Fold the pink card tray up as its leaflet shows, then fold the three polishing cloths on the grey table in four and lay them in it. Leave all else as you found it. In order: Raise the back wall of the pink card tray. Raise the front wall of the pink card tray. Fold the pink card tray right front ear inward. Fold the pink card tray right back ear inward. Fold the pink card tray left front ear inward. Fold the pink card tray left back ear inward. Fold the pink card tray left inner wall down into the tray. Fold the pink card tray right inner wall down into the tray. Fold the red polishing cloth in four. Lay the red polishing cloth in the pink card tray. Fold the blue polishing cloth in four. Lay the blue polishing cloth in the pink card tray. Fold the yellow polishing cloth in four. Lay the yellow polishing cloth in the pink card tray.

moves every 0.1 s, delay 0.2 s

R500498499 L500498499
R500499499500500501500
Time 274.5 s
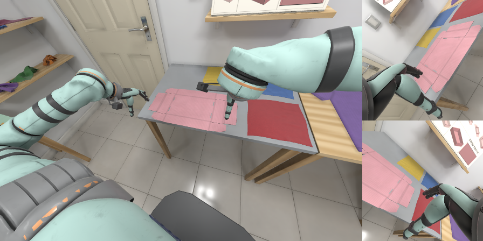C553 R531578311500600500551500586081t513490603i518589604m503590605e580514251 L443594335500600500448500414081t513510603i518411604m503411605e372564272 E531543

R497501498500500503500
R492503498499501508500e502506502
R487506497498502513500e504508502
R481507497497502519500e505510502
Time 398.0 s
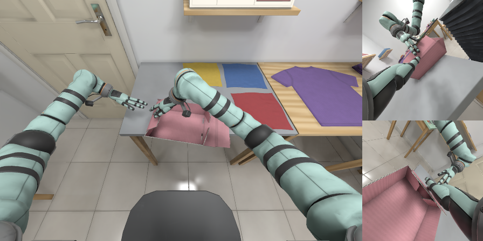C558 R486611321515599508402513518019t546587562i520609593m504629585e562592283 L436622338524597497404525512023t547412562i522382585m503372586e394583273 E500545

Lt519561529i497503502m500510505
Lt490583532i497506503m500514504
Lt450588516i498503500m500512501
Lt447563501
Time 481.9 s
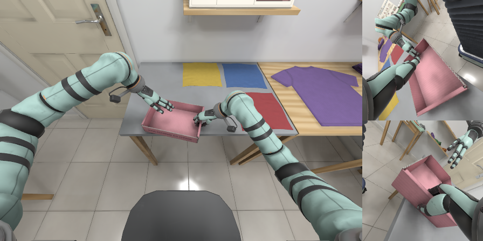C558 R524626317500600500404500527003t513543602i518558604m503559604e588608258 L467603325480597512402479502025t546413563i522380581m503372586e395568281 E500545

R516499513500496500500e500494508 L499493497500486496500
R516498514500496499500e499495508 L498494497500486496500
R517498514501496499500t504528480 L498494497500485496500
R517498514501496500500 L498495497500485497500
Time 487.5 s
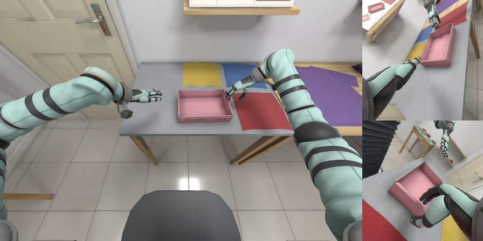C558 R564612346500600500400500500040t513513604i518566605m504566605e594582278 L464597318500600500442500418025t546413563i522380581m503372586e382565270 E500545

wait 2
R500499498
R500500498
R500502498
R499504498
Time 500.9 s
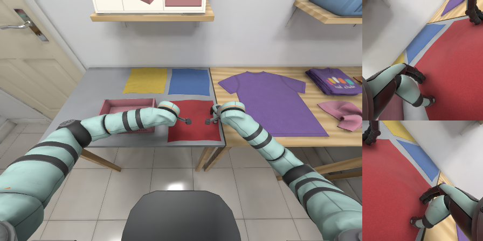C558 R539629330500600504500496600043t512512604i518567605m504567605e592607257 L489629330500600503500503400042t513488605i518433605m504433605e416586285 E500545

Ri500495500m500495500 Li500505500m500505500
R500502500t501505500i500495500m500495500 Li500505500m500505500
R500502500500501500500i500495500m500495500 Lt500495500i500504500m500505500
Ri500495500m500495500 Li500504500m500505500
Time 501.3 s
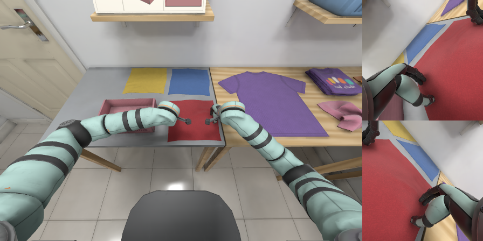C558 R539629330500600503500497600035t512514604i518561605m504562605e592607257 L489629330500600503500503400035t512486605i518438605m504438605e416586285 E500545

Rt501505500i500495500m500495500 Lt500495500i500504500m500505500
Ri500495500m500495500 Lt500495500i500504500m500505500
Rt501505500i500495500m500495500 Lt500494500i500504500m500505500
Rt501505500i500495500m500495500 Lt501494500i500505500m500505500
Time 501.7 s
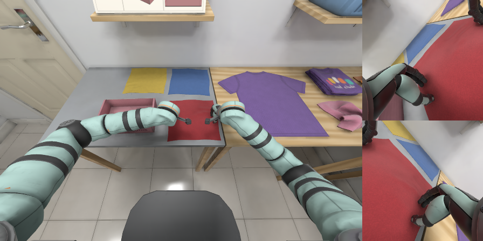C558 R539629330500600503500497600027t512516604i518555605m504556605e591607257 L489629330500600503500503400027t512484605i518443605m504444605e416586285 E500545

Rt501506500i500495500m500495500 Lt501494500i500505500m500505500
Ri500495500m500495500 Lt501494500i500505500m500505500
Rt500506500i500495500m500495500 Lt501494500i500505500m500505500
Rt500506500i500494500m500494500 Lt500493500i500505500m500505500
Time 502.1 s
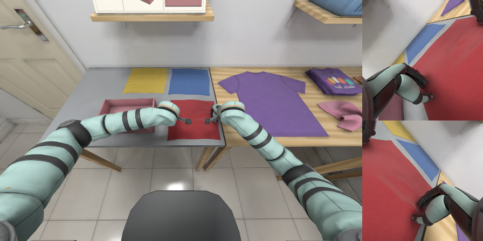C558 R539629330500600503500497600018t512519604i518549605m504550605e591607257 L489629330500600503500503400017t512480605i518449605m504451605e416586285 E500545

Rt500506500i500494500m500494500 Lt500493500i500505500m500505500
Rt501506500i500494499m500494500 Lt500493500i500505500m500505500
Rt501506500i500495499m500495500 Lt501493499i500506499m500505500
Rt500506500 Lt501493499i500506498
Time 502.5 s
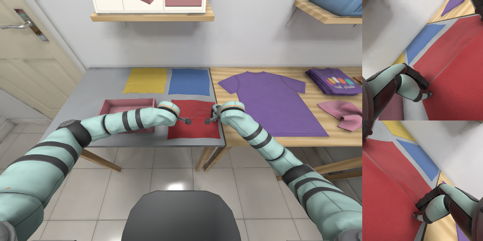C558 R539629330500600503500497600006t512525605i518543606m504543606e591607257 L489629330500600503500503400005t512473605i518454606m504457605e416586285 E500545

Rt501510498i499495498m500496498 Lt501496499i500503499m500501499
Rt503526489i497485492m501491494 Lt502480493i498512495m500505497
Rt505539477i495475484m502485490 Lt505465482i497522488m501510493
Rt507541473i495472481m502485490 Lt507459472i497529481m501513491
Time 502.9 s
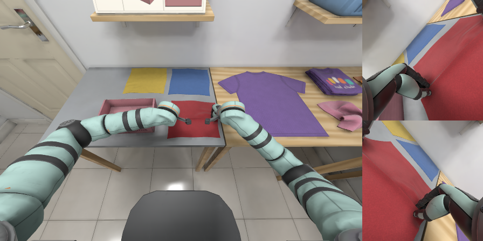C558 R539629330500600503500497600000t513527605i518540605m503540606e592607257 L489629330500600503500503400000t512471605i518457606m504461605e416586285 E500545

Ri495473481m502486491 Lt507464474
Rt507540474 Lt508468476i497525483
Ri495473481 Lt507469477i497523484
hold
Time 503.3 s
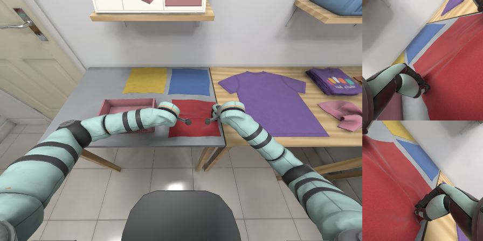C558 R539629329500600503500497600000t513531604i518539604m504537605e592607256 L489630330500600504500504400000t512459601i518463604m504464603e416586284 E500545

Rt507540473
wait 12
L500496500t506474482i497519488m501507496
L500493501499500500500t503494496i500500498m500490501e500494504
L501491501t501523503i501476503m499471504e501492505
L501492501499500500500t501534504i501467502m500467503
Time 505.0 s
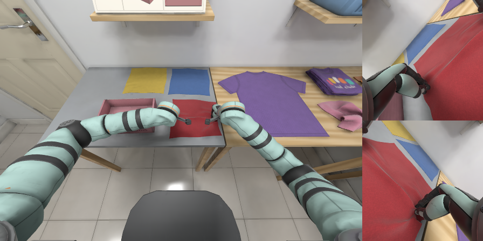C558 R539629329500600503500497600000t513531604i518539604m504537605e592607256 L489629330500600503500503400000t512459601i518463604m504464603e416586285 E500545

L500494501499500500500t501533504i501473501m499474502
L500498501i499485499m500487499
L501499502
L501499502m501498500
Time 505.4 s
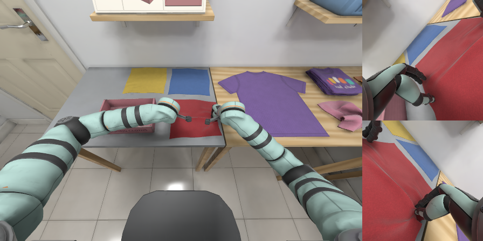C558 R539629329500600503500497600000t513531604i518539604m504537605e592607256 L489627330500600502500502400044t513489605i519432606m503432606e416584286 E500545

L501499502499500500500
L501499502
L501499502
L501499502
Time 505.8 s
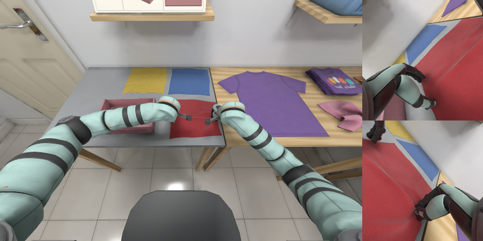C558 R539629329500600503500497600000t513531604i518539604m504537605e592607256 L489627331499600501500501400052t513493605i518429605m504428605e417584286 E500545

L500499502
L500499502
L501499501499500500500
L501499501
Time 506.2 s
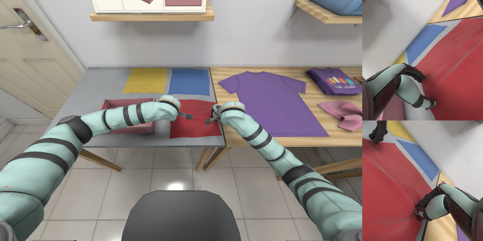C558 R539629329500600503500497600000t513531604i518539604m504537605e592607256 L490627333499600501500501400052t513493605i518429605m504428605e418583287 E500545

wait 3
L500499499
hold
hold
L501499500
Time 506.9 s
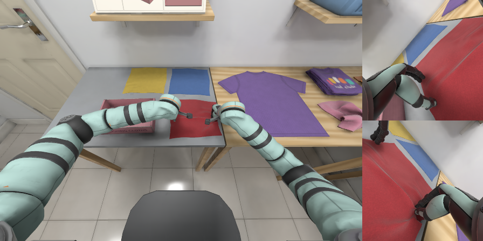C558 R539629329500600503500497600000t513531604i518539604m504537605e592607256 L490627333499600500500500400052t513493605i518429605m504428605e418583287 E500545

hold
L500499499
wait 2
L500500500
L500502500
L500504499
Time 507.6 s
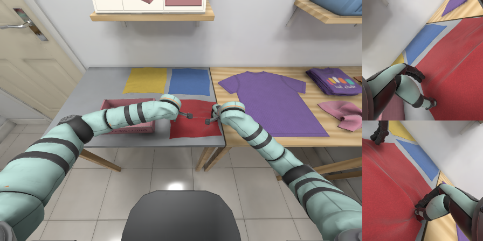C558 R539629329500600503500497600000t513531604i518539604m504537605e592607256 L490627333499600500500500400052t513493605i518429605m504428605e419583287 E500545

L500504499
L499504500
L499503500
hold
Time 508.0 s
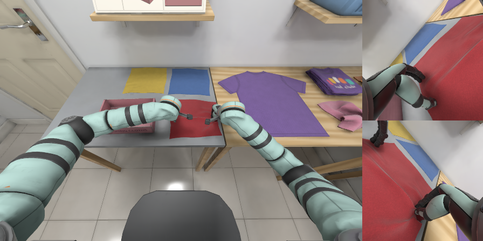C558 R539629329500600503500497600000t513531604i518539604m504537605e592607256 L490629333500600500500500400052t513493605i518429605m504428605e419584286 E500545

hold
L500502499t500495500i500505500m500505500
hold
Li500505500
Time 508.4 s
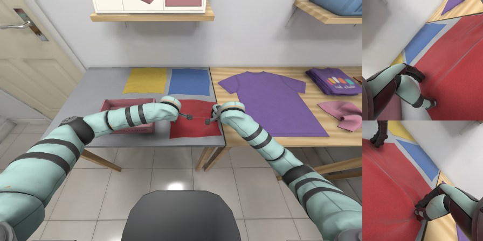C558 R539630330500600504500496600000t513531604i518539604m504537605e592607256 L490630334499600500500500400052t513493605i518429605m504429605e419584287 E500545

Lt500495500i500505500m500505500
L499502499i500505500
Lt500495500i500505500m500504500
Li500505500m500504501
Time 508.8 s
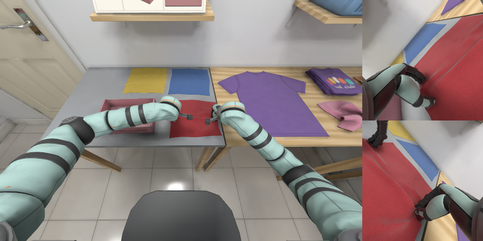C558 R539629330500600504500496600000t513531604i518539604m504537605e592607256 L490629333500600500500500400042t513490605i518434605m504435605e419584287 E500545

Lt500495500i500505500m500504501
Lt500495500i500505500m500504500
Lt500495500i500505500m500505500
Lt500495500i500505500m500505500
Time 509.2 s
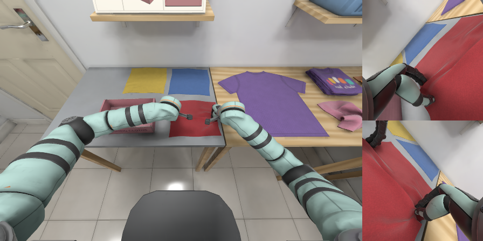C558 R539629330500600504500496600000t513531604i518539604m504537605e592607256 L490629333500600500500500400033t513486605i518440605m504440605e419584287 E500545

Lt500495500i500505500m500505500
Lt500494500i500505500m500505500
Lt500494500i500505500m499505500
Lt500494500i500505500m499505500
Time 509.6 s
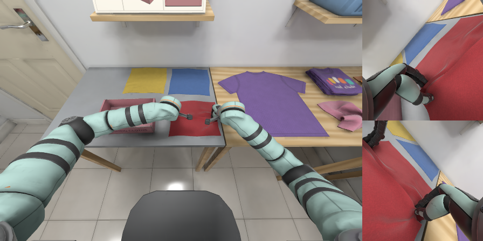C558 R539629330500600504500496600000t513531604i518539604m504537605e592607256 L490629333500600500500500400024t512482605i518445605m504446605e419584287 E500545

Lt500493500i500506500m500505500
Lt501493500i500506500m500505500
Lt501493500i500506500m500505500
Lt501492499i500506499m500505500
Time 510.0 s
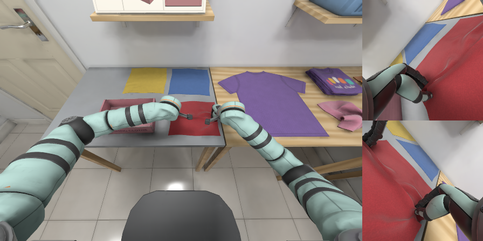C558 R539629330500600504500496600000t513531604i518539604m504537605e592607256 L490629333500600500500500400013t512477605i518452606m503451605e419584287 E500545

Lt500492499i500506499m500505500
Lt500492500i500506499m500505500
Lt500498500m500505500
Lt501488496i499507497m500504498
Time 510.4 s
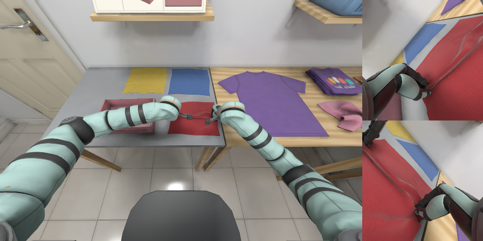C558 R539629330500600504500496600000t513531604i518539604m504537605e592607256 L490629333500600500500500400002t512472605i518457606m503457606e419584287 E500545

Lt503471486i497518491m501510494
Lt506458475i495526484m502514491
Lt507456471i495529481m501515490
hold
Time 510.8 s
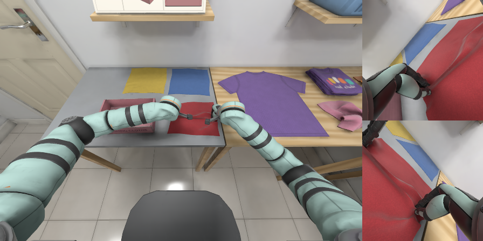C558 R539629330500600504500496600000t513531604i518539604m504537605e592607256 L490629333500600500500500400000t512470605i518459605m504460605e419584287 E500545

Lm501514491
hold
hold
Lt507456471m501515491
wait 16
R500500500 L499501499
R500498500 L499499499
R500495500 L499496500
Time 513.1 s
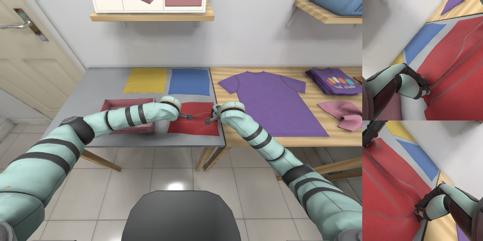C558 R539629330500600503500497600000t513531604i518539604m504537605e591607256 L490629333500600500500500400000t512469605i518459605m504461605e419584287 E500545

R499491501 L499493500
R499489501 L499489500
R499488502 L499488500
R500486503 L499487500501500500500
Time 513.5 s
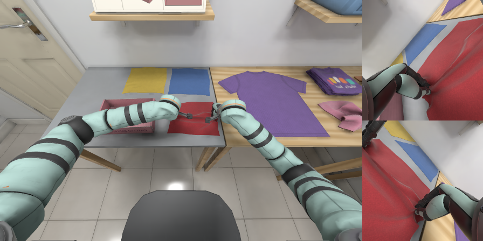C558 R539627330500600503501497600000t513531604i518539604m504537605e591607256 L490628333499600500500500400000t512469605i518459605m504461605e418584286 E500545

R500485505501500500500 L499486502
R500484507 L500485504502500500500
R499482508501500500500e500491512 L500483506502500500500
R499481509502500500500 L499481507502500500500
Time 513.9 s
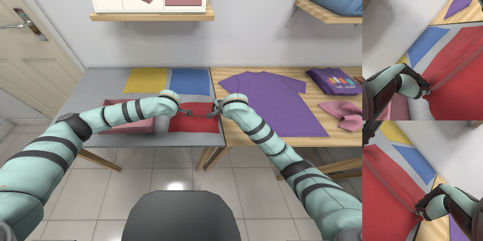C558 R539622332500600504500496600000t512531604i518539604m504537605e591605259 L490622334499600501500501400000t512469605i518459605m504461605e418581287 E500545

R499480511 L499480508503500500500
R499481512501500500500 L499480508
R499482511501500500500 L499481509502500500500
R500482511502500500500 L499483510503500500500
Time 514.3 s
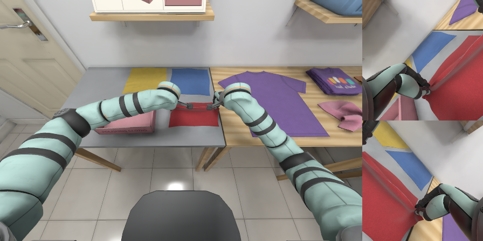C558 R539614337500600506500494600000t512531604i518539604m504537605e590602265 L490614338500600505500505400000t512469605i518459605m504461605e418578289 E500545

R500483512503500500500 L500484510503500500500
R500484512 L500484510502500500500
R499484512502500500500 L500485511502500500500
R499485512503500500500 L500486512503500500500
